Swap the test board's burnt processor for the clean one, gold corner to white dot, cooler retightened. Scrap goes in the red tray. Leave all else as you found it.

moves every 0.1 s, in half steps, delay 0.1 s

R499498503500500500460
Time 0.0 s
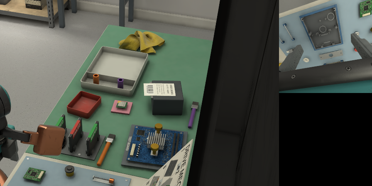C536 R418713449500600500529500596110

R509498513500496500460
R528498528500490500460
R553498549500482500460
R576498566500476500475
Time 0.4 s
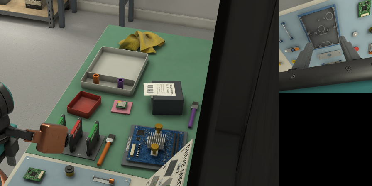C536 R422713452500600500526500597040

R594498579500470500500
R606500588500468500500
R614500591500466500500
R619502591502464499500
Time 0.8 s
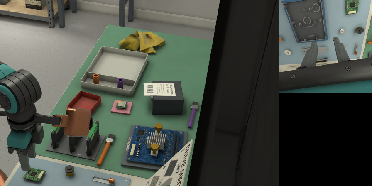C536 R437714464499600500509501600037

R620502590501464497500
R622504589501464497500
R624506588501464497500
R627508584502464499500
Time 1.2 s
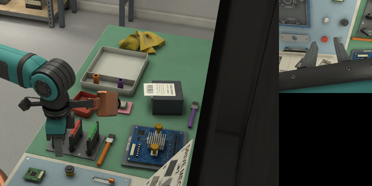C536 R456714478500600499490501600037

R628510583502464499500
R629510581502464499500
R630512578502464499500
R629514576500464500500
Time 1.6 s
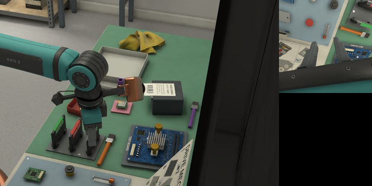C536 R476716490500600500471500596037

R632518573500466500500
R631522571500466500500
R632528568502466499500
R630534565502468499500
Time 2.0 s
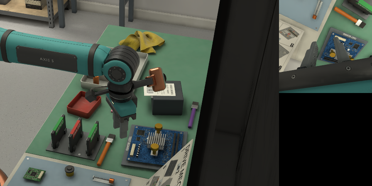C536 R494719500499600499456500590037

R625546560501476497500
R618558555
R593564543
R563564530
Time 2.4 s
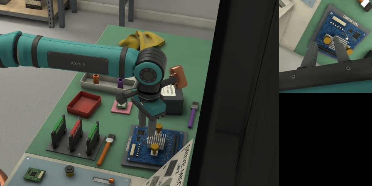C536 R515728510500600500445500583037

R535548515
R513528507
hold
hold
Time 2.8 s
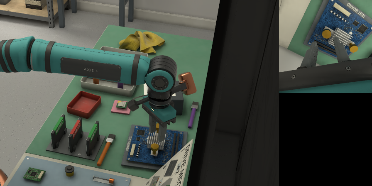C536 R520734512500600500444500583037

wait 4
R497496499
R497494499
hold
hold
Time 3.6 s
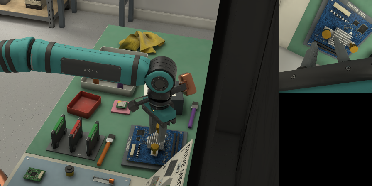C536 R520734512500600500445500583037

hold
R497500499
R494516501500502500500
R492534502500504500500
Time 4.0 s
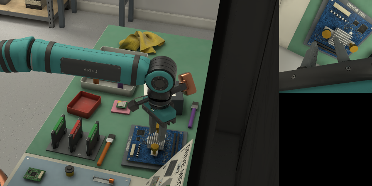C536 R520735512500600500445500583037

R492552502500506500500
R492560502
R494556501
R496546500
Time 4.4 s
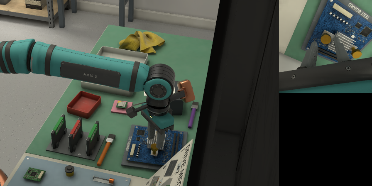C536 R519743513500600500447500585037

R497528499
R498514501
hold
R498500501500500500463
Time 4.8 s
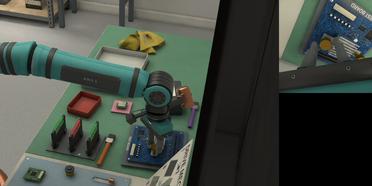C536 R519747513500600500447500585037

R497498499
hold
hold
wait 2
R497496499500458500500
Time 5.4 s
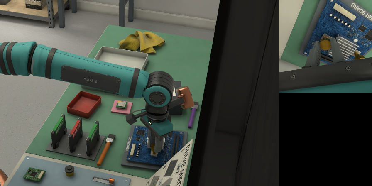C536 R519747513500600500447500585024

R497496499500418500500
R497496499500380500500
R497496499500368500500
R497496499500362500500
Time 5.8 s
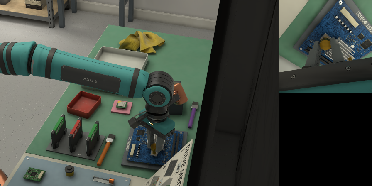C536 R519747513500600500417500556024

R497496499500362500500
R497496499500360500500
R497496499500360500500
R497496499500360500500
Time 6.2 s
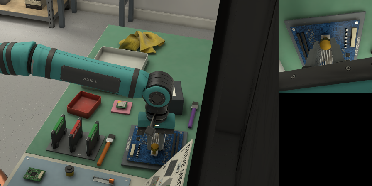C536 R519747513500600500400500495024

R497496499500360500500
R497496499500360500500
R497496499500368500500
R497496499500402500500
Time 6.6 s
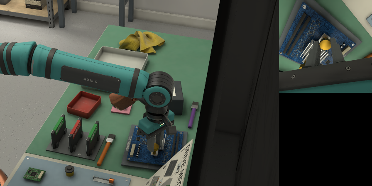C536 R519747513500600500438500422024

hold
hold
hold
hold
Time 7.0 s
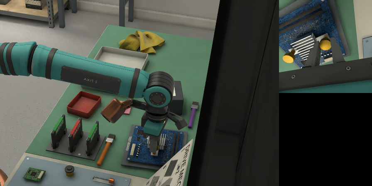C536 R519747513500600500467500406024

hold
R497496499500500500510
hold
hold
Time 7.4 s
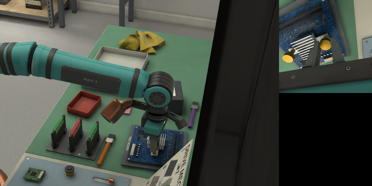C536 R519747513500600500467500406033

hold
R500498500500506500500
R498498501500538500500
R498498501500578500500
R497498499500610500500
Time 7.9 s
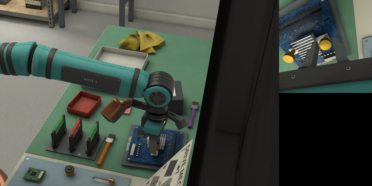C536 R519747513500600500463500407034

R497498499500626500500
R497498499500632500500
R497498499500632500500
R497498499500632500500
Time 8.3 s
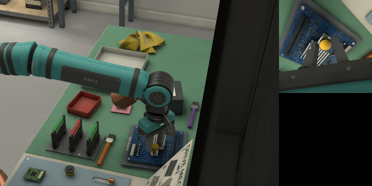C536 R519747513500600500412500453034

R497496499500632500500
R497496499499634498500
R498496501499634498500
R498498501499634498500
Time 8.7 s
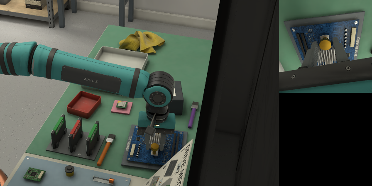C536 R519747513499600500403500523034

R500498500502626499500
R499498498502592499500
R499498498500554500500
R497496499499522498500
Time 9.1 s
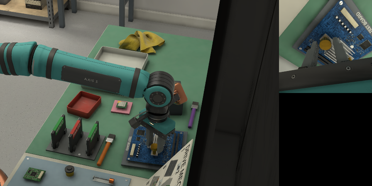C536 R519747513500600500434499575034

R497496499499506498467
hold
hold
hold
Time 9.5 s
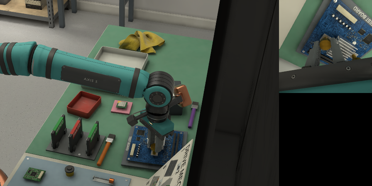C536 R519747513500600500439500579023

R497496499500494500500
R497496499500460500500
R497496499500422500500
R497496499500390500500
R497496499500374500500
